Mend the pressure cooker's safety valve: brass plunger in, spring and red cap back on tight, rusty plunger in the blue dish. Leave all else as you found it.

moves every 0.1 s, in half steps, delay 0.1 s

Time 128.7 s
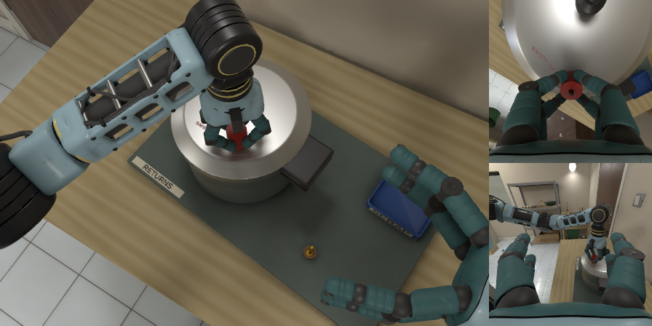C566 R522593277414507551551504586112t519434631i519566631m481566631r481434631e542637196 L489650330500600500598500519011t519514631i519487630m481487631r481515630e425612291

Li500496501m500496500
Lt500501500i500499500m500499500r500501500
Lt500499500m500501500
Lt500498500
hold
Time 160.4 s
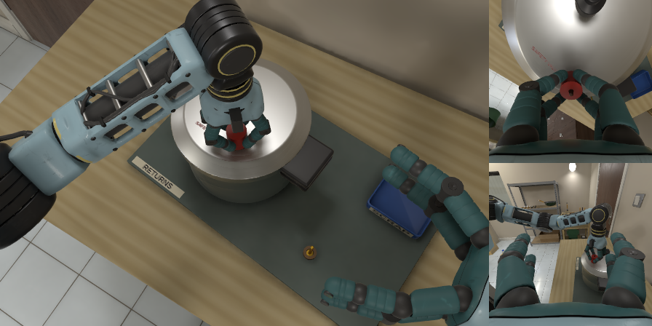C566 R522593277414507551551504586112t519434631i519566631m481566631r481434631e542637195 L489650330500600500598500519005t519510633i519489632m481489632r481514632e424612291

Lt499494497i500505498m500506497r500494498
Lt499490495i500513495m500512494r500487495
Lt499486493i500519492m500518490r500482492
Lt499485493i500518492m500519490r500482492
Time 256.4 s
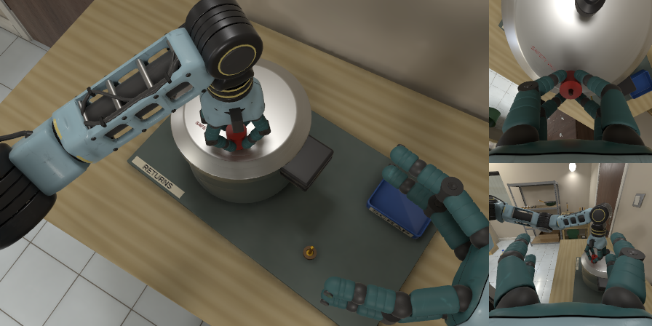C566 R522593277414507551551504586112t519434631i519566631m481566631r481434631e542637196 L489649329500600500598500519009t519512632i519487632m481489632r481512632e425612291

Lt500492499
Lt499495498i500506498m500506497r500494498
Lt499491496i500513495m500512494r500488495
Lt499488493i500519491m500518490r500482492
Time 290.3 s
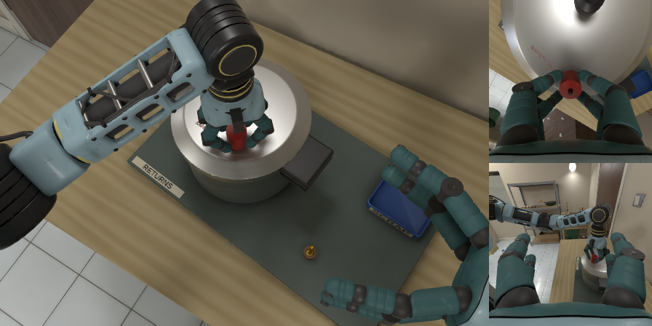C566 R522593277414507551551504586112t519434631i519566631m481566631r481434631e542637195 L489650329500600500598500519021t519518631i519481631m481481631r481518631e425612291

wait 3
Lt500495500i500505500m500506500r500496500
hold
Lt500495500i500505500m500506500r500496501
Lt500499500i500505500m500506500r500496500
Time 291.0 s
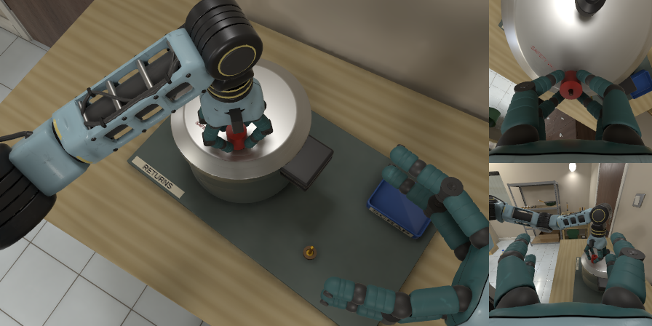C566 R522593277414507551551504586112t519434631i519566631m481566631r481434631e542637196 L489650329500600500598500519013t519515631i519486631m481487631r481515631e425612291

Li500505500m500506500r500495500
Li500501500m500506500r500495500
Lt500498499i500502499m500503499r500499499
Lt499493498i500509497m500509496r500493497
Lt499489495i500515493m500515492r500486493
Lt500487495i500519491m500518490r500482492
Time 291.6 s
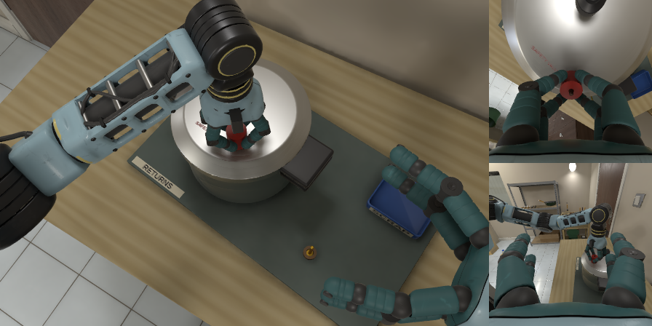C566 R522594277414507551551504586112t519434631i519566631m481566631r481434631e542637196 L489650329500600500598500519007t519512631i519489631m481492631r481511631e425612291

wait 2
Lt499491496
Li500516492m500516492r500485493
Lt499495498i500511495m500510495r500490495
Lt499503500i500500499m500498499r500500499
Lt499507501i500493500m500490500r500507500
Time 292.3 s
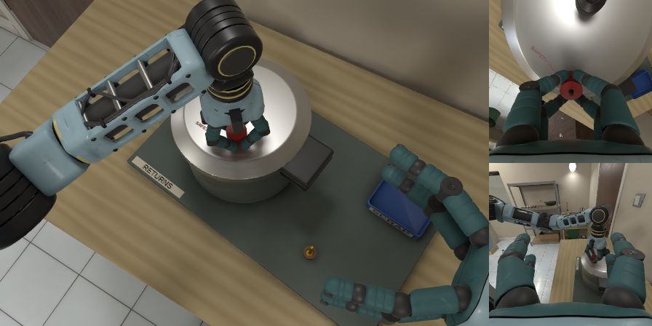C566 R522593277414507551551504586112t519434631i519566631m481566631r481434631e542637196 L489650329500600500598500519005t519511630i519490631m481492631r481511630e425612291

Lt499508501i500492500m500490500r500508501
Lt499507501i500492501m500490501r500508501
Lm500495501r500504501
Lt500501500i500499500m500499500r500501500
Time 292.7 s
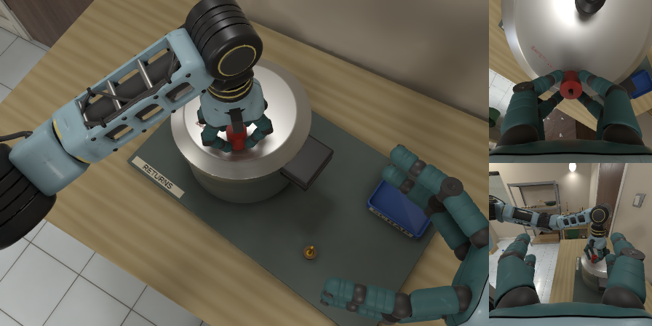C566 R522593277414507551551504586112t519434631i519566631m481566631r481434631e542637196 L489650329500600500598500519020t518518631i519482631m481482631r481518631e425612291

Lt500499500
Lm500501500
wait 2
Lt500495500i500505500m500505500r500495500
hold
Lt500495500m500505500
Lt500500499i500505500m500505500r500495500
Lt500501500i500505500m500505500r500495500
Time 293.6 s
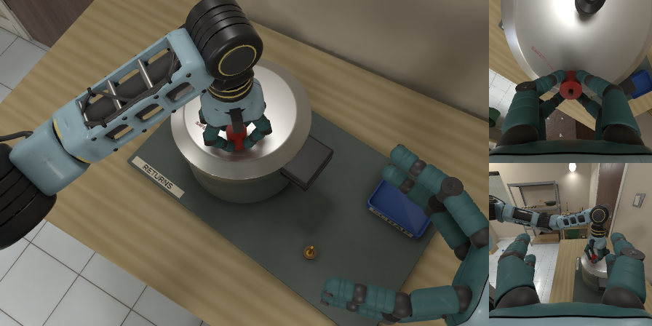C566 R522593277414507551551504586112t519434631i519566631m481566631r481434631e542637196 L489650329500600500598500519012t518515631i519487631m481488631r481513631e425612291

Li500499500m500505500r500495500
Li500499500m500506500r500501500
Lm500506500
Lt500497499i500505499m500504498r500494498
Lt500492497i500512496m500510495r500486495
Lt500488495i500518492m500516491r500481491
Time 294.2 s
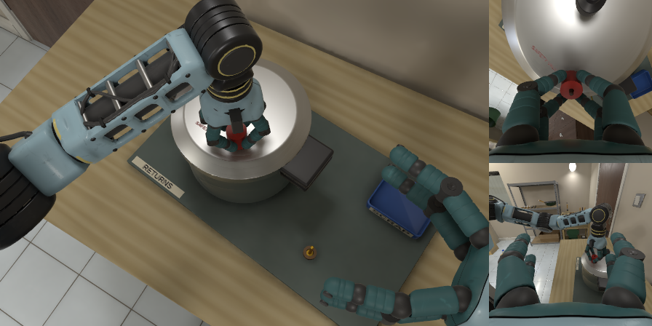C566 R522593277414507551551504586112t519434631i519566631m481566631r481434631e542637196 L489650329500600500598500519010t519514631i519488631m481492632r481511631e425612291

Lt500490496i500515493m500515492r500484493
Lt500494498i500511495m500512494r500488495
Li500511495
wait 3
Lm500511495
Lt499497499i500507497m500506497r500493497
Lt499502500i500499499m500497499r500501499
Lt499505501i500493500m500490500r500507500
Lt500505500i500493500m500490500r500508500
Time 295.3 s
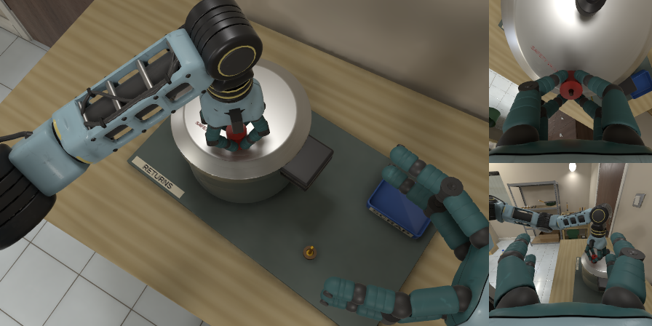C566 R522593277414507551551504586112t519434631i519566631m481566631r481434631e542637196 L489650329500600500598500519009t519514630i519488631m481490631r481511631e425612291

Lt500505501i500493501m500491501r500508501
Li500497500m500496500
Lt500501500i500499500m500499500r500501500
Lt500499500
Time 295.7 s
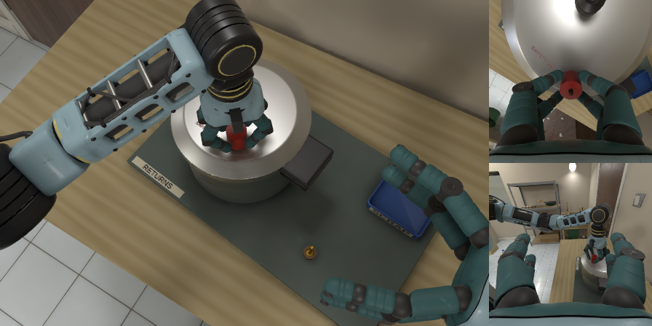C566 R522593277414507551551504586112t519434631i519566631m481566631r481434631e542637196 L489650329500600500598500519020t519518631i519482631m481482631r481518631e425612291

Lt500499500
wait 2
Lt500495500i500504500m500505500r500495500
hold
Lt500495500i500504500r500495500
Lt500500499i500504500m500505500r500495500
Li500504500m500505500r500495500
Lt500501500i500504500m500505500r500495500
Li500499500m500505500r500501500
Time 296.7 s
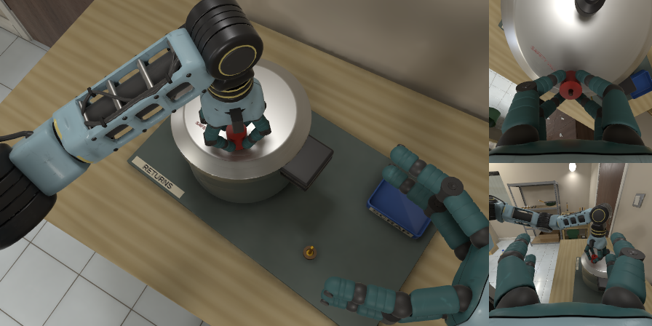C566 R522593277414507551551504586112t519434631i519566631m481566631r481434631e542637196 L489650329500600500598500519012t519515631i519487631m481489631r481512632e425612291

Lt500501500m500505500r500501499
Lm500506500
Lt500496499i500506499m500505498r500493498
Lt500492497i500513495m500511494r500486495
Lt500491497i500514495m500513493r500485494
hold
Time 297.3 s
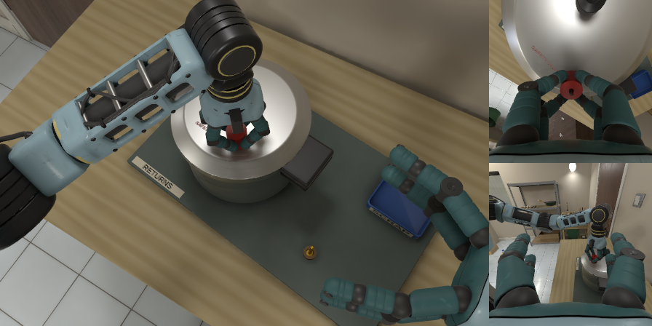C566 R522593277414507551551504586112t519434631i519566631m481566631r481434631e542637196 L489650329500600500598500519007t519512630i519489631m481493631r481510631e425612291

Lm500511494
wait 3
Li500511495r500488495
Lt499497499i500507497m500506497r500493497
Lt499502500i500499499m500497499r500501499
Lt499505501i500494500m500490500r500508500
Lt500505501i500493500m500490500r500508500
Lt500505501i500494501m500491501r500508501
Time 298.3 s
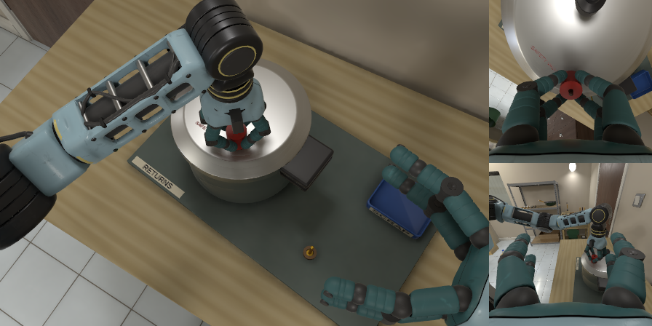C566 R522593277414507551551504586112t519434631i519566631m481566631r481434631e542637196 L489650329500600500598500519013t518515631i519486630m481487630r481514630e425612291

Lm500496501r500504501
Lt500501500i500499500r500501500
Lt500499500
Lm500501500
Lt500495500i500505500m500506500r500495500
Lt500495500i500504500r500496500
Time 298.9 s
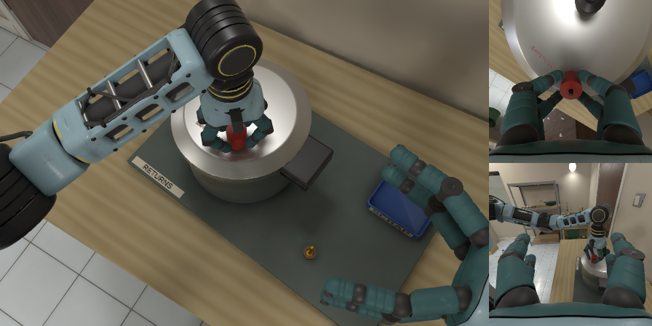C566 R522593277414507551551504586112t519434631i519566631m481566631r481434631e542637196 L489650329500600500598500519018t519517631i519483631m481483631r481517631e425612291

Lt500495500i500504500m500506500r500496500
Lt500500499i500504500m500506500r500496500
Li500504500m500506499r500496500
Lt500501500i500505500m500506499r500496500
Li500499500m500506499r500501500
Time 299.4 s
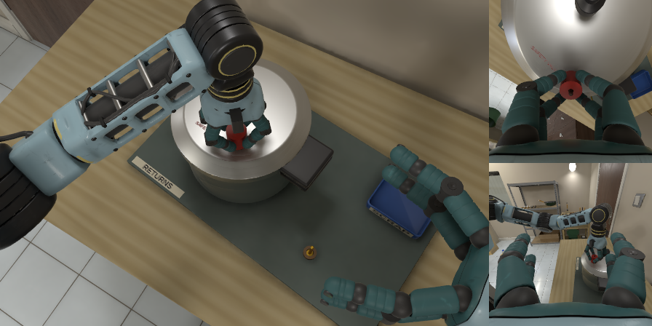C566 R522593277414507551551504586112t519434631i519566631m481566631r481434631e542637196 L489650329500600500598500519012t519516631i519488631m481490631r481513631e425612291

Lt500501501m500506500r500501500
Lt500496498i500507497m500507497r500493497
Lt500492496i500514494m500513493r500486494
hold
Lr500488495
Lt500493498i500513495m500513494r500487495
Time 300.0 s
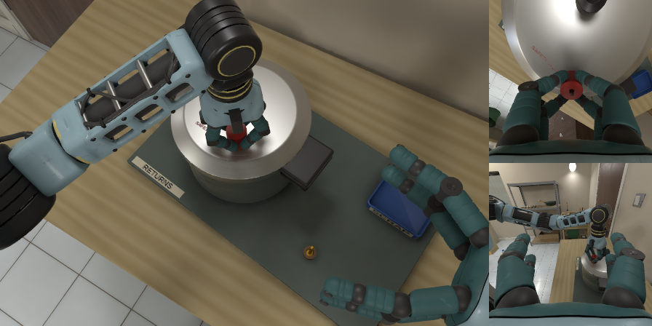C566 R522593277414507551551504586112t519434631i519566631m481566631r481434631e542637196 L489650329500600500598500519006t519512630i519490630m481493631r481510630e425612291

Lt500492498i500515494m500514493r500485494
Lt499491497i500516493m500516492r500484493
hold
Li500516492
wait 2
Lt500494497i500514493m500513492r500486493
Lt500499499i500505497m500504497r500495497
Lt499504501i500495500m500493500r500505500
Lt499506502i500492501m500489501r500508501
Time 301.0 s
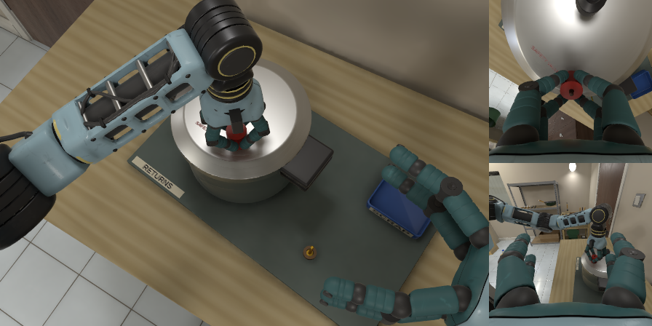C566 R522593277414507551551504586112t519434631i519566631m481566631r481434631e542637196 L489650329500600500598500519008t519513630i519489630m481491630r481511630e425612291

Lt499506502i500492501m500489501r500508501
Lt500505501i500493501m500491501r500507501
Lt500501500i500497500m500497500r500503500
Li500500501
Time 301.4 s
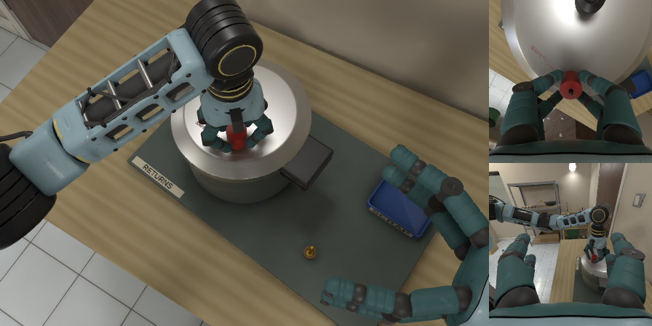C566 R522593277414507551551504586112t519434631i519566631m481566631r481434631e542637196 L489650329500600500598500519021t518518631i519482631m481482631r481518631e425612291

Li500501500m500502500r500499500
hold
Lm500501500
hold
Lt500495500i500505500m500506500r500495500
hold
Lt500495500i500505500m500506500r500495500
Lt500500499i500505500m500506500r500495500
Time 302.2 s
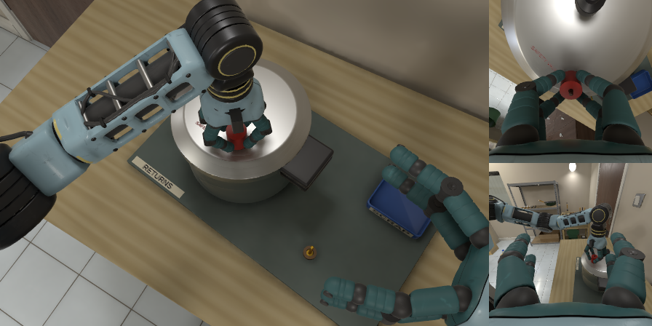C566 R522593277414507551551504586112t519434631i519566631m481566631r481434631e542637196 L489650329500600500598500519012t518515632i519486631m481487631r481514631e425612291

Lt500501500i500506500m500506500r500495500
Li500501500m500506500r500499500
Lm500507499
Lt500495498i500508497m500508496r500492497
Lt500491496i500515494m500513493r500485494
Lt500491496
Li500513494
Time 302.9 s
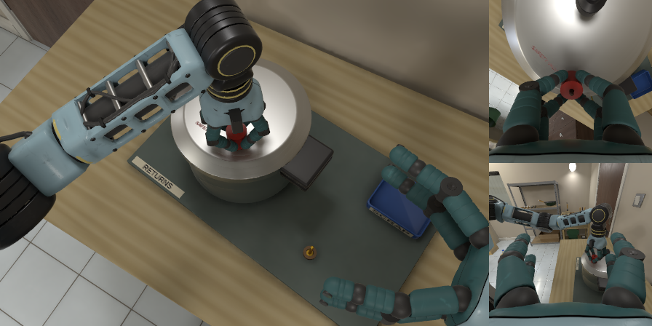C566 R522593277414507551551504586112t519434631i519566631m481566631r481434631e542637196 L489650329500600500598500519006t519513630i519490631m481493631r481510631e425612291

Li500513494m500512494r500487494
hold
Lt500493498i500514494m500513494
Lm500513493r500486493
hold
Lt499492497i500515493m500514493r500485493
Li500516492m500515492r500484493
Lt499492496i500517491m500516491r500484492
Lt499495497i500511494m500510494r500489494
Lt499502500i500500498m500498498r500500498
Lt499506501i500493500m500490500r500507500
Lt500506502i500492501m500489501r500508501
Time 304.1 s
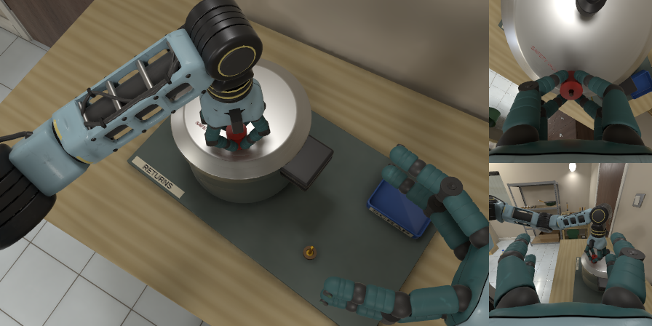C566 R522593277414507551551504586112t519434631i519566631m481566631r481434631e542637196 L489650329500600500598500519010t519514630i519488630m481490630r481512630e425612291

Lt500506502i500492501m500490501r500508501
Lt500503501i500495501m500495501
Lt500501500i500499500m500499500r500502500
Lt500499500r500499500
Lr500499500
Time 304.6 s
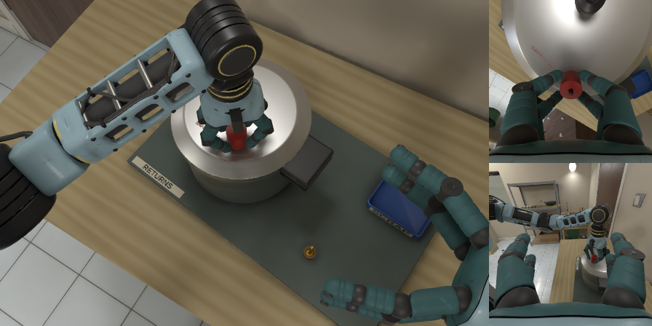C566 R522593277414507551551504586112t519434631i519566631m481566631r481434631e542637196 L489650329500600500598500519021t519518631i519481631m481481631r481518631e425612291

Lt500494500i500505500m500505500r500495500
Lt500494500i500505500
Lt500494500i500505500m500505500r500495500
Lt500499499i500505500m500505500r500495500
Li500505500m500505500r500495500
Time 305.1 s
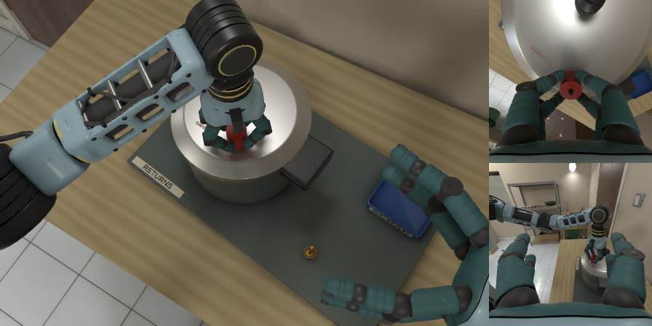C566 R522594277414507551551504586112t519434631i519566631m481566631r481434631e542637196 L489650330500600500598500519011t519514631i519487631m481487631r481513631e425612291

Li500501500m500505500r500498500
Lm500505500r500501500
Lm500506500
Li500500499m500506499
Lt500497499i500506498m500505497r500494498
Lt500493497i500513495m500511494r500487495
Lt500490496i500517493m500515492r500483493
Lt500492497i500512495m500512494r500487495
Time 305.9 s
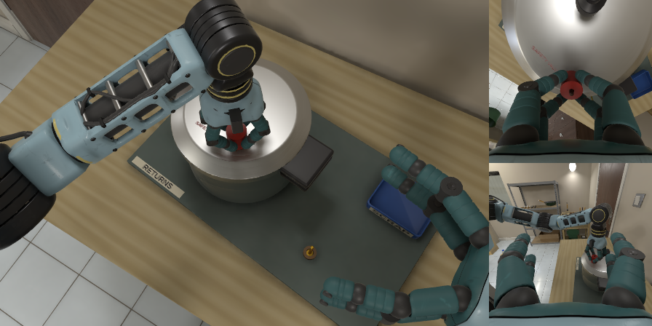C566 R522593277414507551551504586112t519434631i519566631m481566631r481434631e542637196 L489650329500600500598500519006t519512630i519490631m481492631r481510631e425612291

Li500512495r500488495
hold
Lm500512494
Li500513494m500513494r500487494
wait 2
Lt499493497i500514493m500514493r500486493
hold
Lt499496499i500509496m500508496r500491496
Lt500502500i500499499m500498499r500501499
Lt500506501i500493500m500490500r500507500
Li500492501m500490501r500508501
Lt499505501i500493501m500490501r500508501
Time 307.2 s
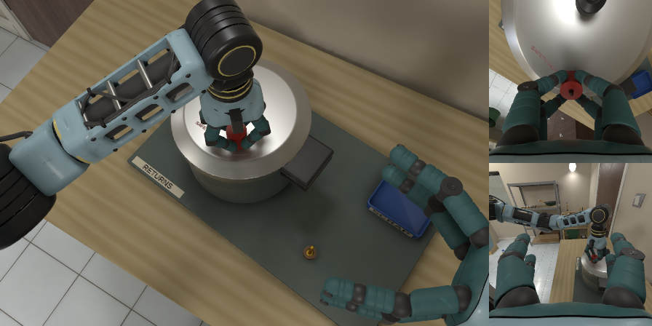C566 R522593277414507551551504586112t519434631i519566631m481566631r481434631e542637196 L489650329500600500598500519013t519515630i519486630m481487630r481514630e425612291

Lm500495501r500504501
Lt500501500i500499500m500499500r500501500
hold
Lt500499500
Lt500495500i500505500m500506500r500495500
hold
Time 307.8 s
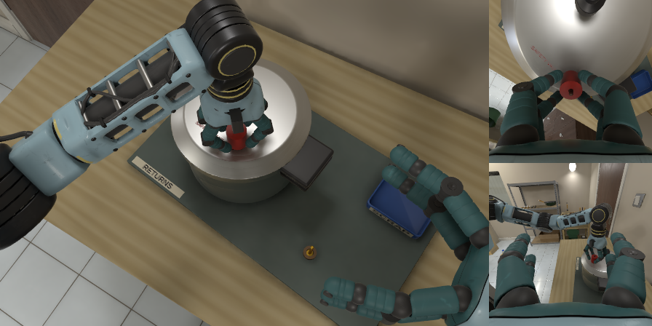C566 R522593277414507551551504586112t519434631i519566631m481566631r481434631e542637196 L489650329500600500598500519018t519517631i519482631m481483631r481518631e425612291

Lt500495500i500505500m500506500r500495500
Lt500501500i500505500m500506500r500495500
Lt500501500i500505500m500506500r500495500
Li500500499m500506500r500497500
Lm500507500r500500499
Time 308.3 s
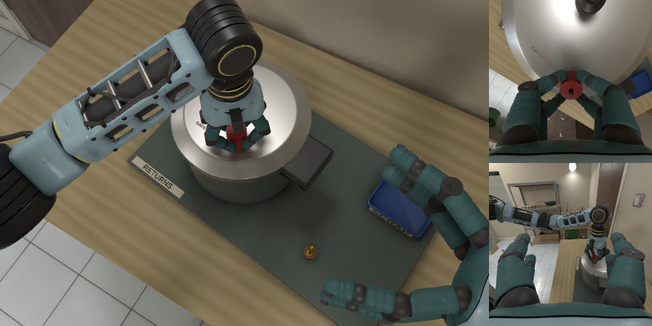C566 R522593277414507551551504586112t519434631i519566631m481566631r481434631e542637196 L489650329500600500598500519012t519516631i519487631m481490632r481512632e425612291

Lt500497499i500506498m500505498r500494498
Lt500493497i500513496m500511494r500488495
Lt500491497i500515495m500513493r500486494
Lr500487494
Lt500493497i500514494m500513493r500486494
hold
Lt499493497
Lm500513493
Lt499493497i500515493m500514493r500485493
hold
Lt500492497i500516493m500515492r500484493
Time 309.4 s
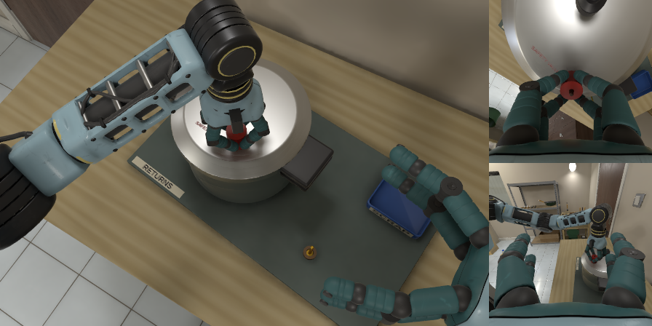C566 R522593277414507551551504586112t519434631i519566631m481566631r481434631e542637196 L489650329500600500598500519005t519512630i519490631m481493631r481510631e425612291

Li500516492
Lt499493497i500514493m500513493r500486493
Lt499499499i500505497m500504497r500495497
Lt499504501i500495500m500493500r500505500
Lt500506501i500492500m500490500r500508500
Lt500506502i500492501m500489501r500508501
Li500493501r500507501
Lt500501500i500497500m500497500r500503500
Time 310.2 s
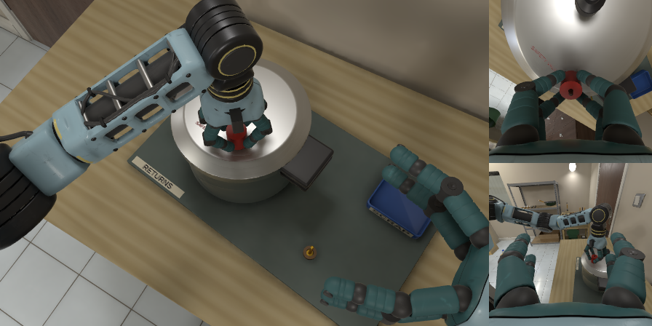C566 R522593277414507551551504586112t519434631i519566631m481566631r481434631e542637196 L489650329500600500598500519019t519518631i519483631m481483631r481517631e425612291

Li500499500r500501500
Li500501500m500501500r500499500
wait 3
Lt500496500i500505500m500505500r500495500
hold
Lt500496500i500505500m500506500r500495500
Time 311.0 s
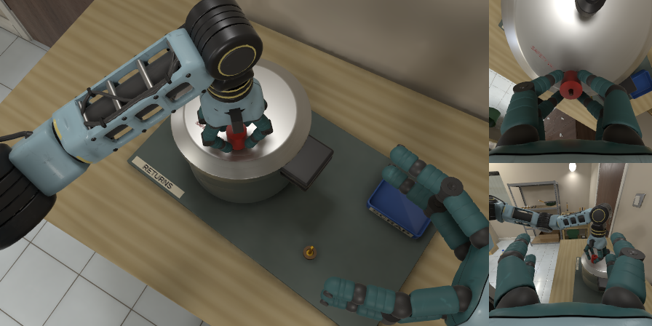C566 R522593277414507551551504586112t519434631i519566631m481566631r481434631e542637196 L489650329500600500598500519014t519515631i519485631m481485631r481515631e425612291

Lt500495500i500505500m500506500r500495500
Li500505500m500505500r500495500
Lt500495500i500501500m500506500r500499500
Lt500494500m500506500
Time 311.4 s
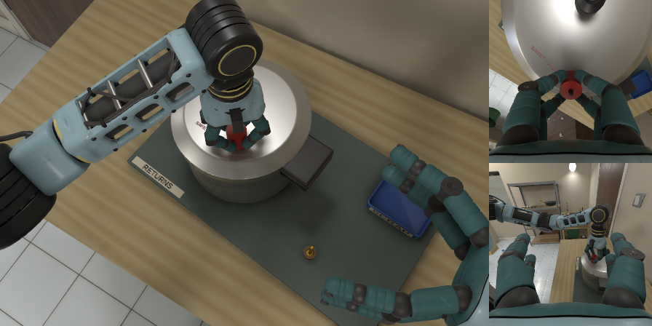C566 R522593277414507551551504586112t519434631i519566631m481566631r481434631e542637196 L489650329500600500598500519009t519513632i519487632m481489632r481512632e425612291

Lt500494499i500500499m500507499
Lt499493499r500500499
Lt499495498i500507498m500508497r500493498
Lt499491496i500514495m500514493r500487495
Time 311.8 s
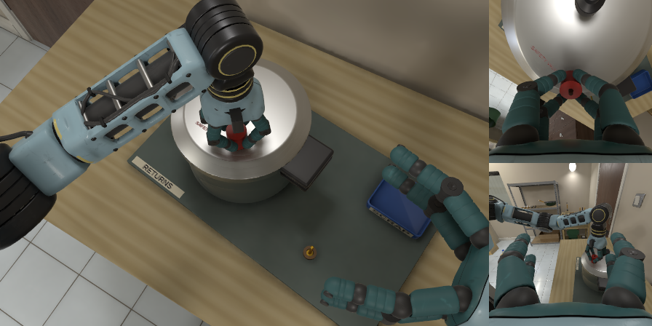C566 R522593277414507551551504586112t519434631i519566631m481566631r481434631e542637196 L489650329500600500598500519007t519510632i519487631m481491633r481512631e425612291

Lt499487493i500520491m500520489r500481491
Lt499487493m500520489r500482491
hold
Lt499492496i500512495m500514493r500488495
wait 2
Lr500488495
Lm500513494
Lt499495498i500507497m500508496r500493497
Lt499503499i500499499m500497498r500501499
Lt499508500i500493500m500490499r500507500
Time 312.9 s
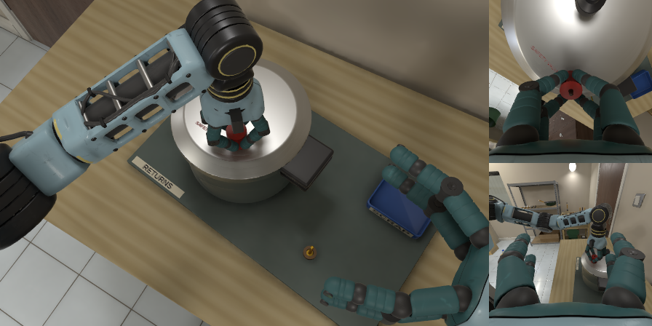C566 R522593277414507551551504586112t519434631i519566631m481566631r481434631e542637196 L489650329500600500598500519006t520511631i519489631m481492631r481511631e425612291

Lt499508500i500493500m500490500r500508500
Lt499507501i500493501m500490501r500508501
Lm500495500r500504500
Lt500501500i500499500m500499500r500501500
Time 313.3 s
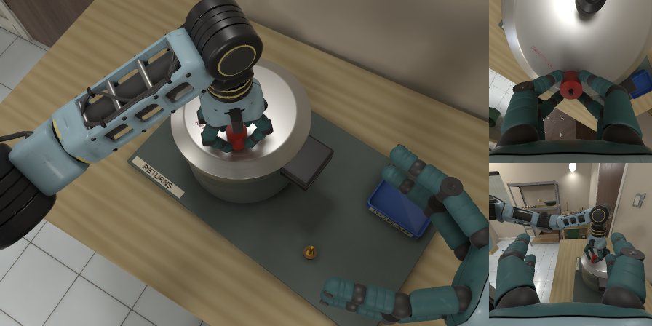C566 R522593277414507551551504586112t519434631i519566631m481566631r481434631e542637196 L489650329500600500598500519021t518519631i519482631m481482631r481519631e425612291

Lt500499500
Lr500499500
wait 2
Lt500495500i500505500m500505500r500496500
Lr500496500
Lt500494500m500505500r500496500
Lt500500499i500505500m500505500r500496500
Li500505500m500505500r500496500
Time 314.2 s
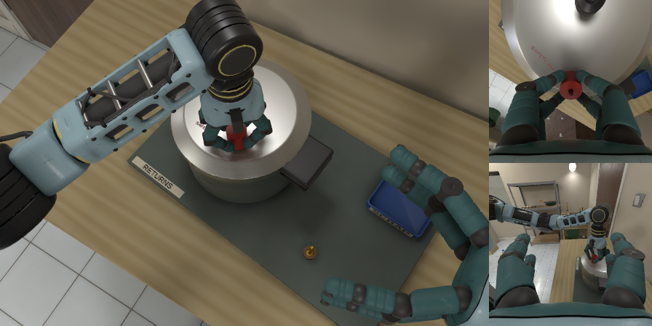C566 R522594277414507551551504586112t519434631i519566631m481566631r481434631e542637196 L489650330500600500598500519012t518514632i519486631m481487631r481514631e425612291

Li500499500m500505500r500496500
Li500499500m500505500r500501500
Lm500506500r500501500
Li500502499m500502499r500498499
Lt500496499i500509497m500508496r500490497
Lt500491497i500515494m500514493r500484494
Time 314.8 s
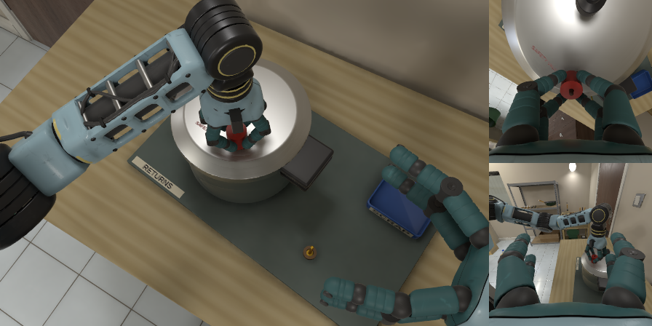C566 R522593277414507551551504586112t519434631i519566631m481566631r481434631e542637196 L489650329500600500598500519011t519516631i519488631m481491632r481512631e425612291

Lt500489496i500518492m500518491r500482492
Lm500517491
Lt500495498i500511495m500511494r500489495
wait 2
Lm500511495
Lt499496498i500510495m500510495
Lt499498499i500506497m500506497r500494497
Lt499502500i500498499m500496499r500502499
Lt500505501i500493500m500490500r500507500
